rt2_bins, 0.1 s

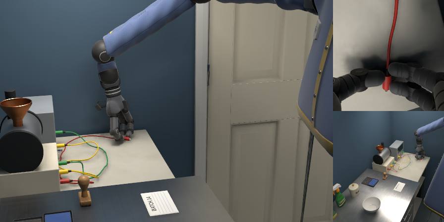R 697 -714 6, -19 6 -98, -30 -95 0, 5, tips 0 -17 159, 15 9 160, -15 12 160. Base. Camera 486 1128 710, 2 -95 -31, -100 -2 -1

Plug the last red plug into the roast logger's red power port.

0 128 128 128 128 128 128 255 128 129 127 128 127 128 128 128 128 128 128 128
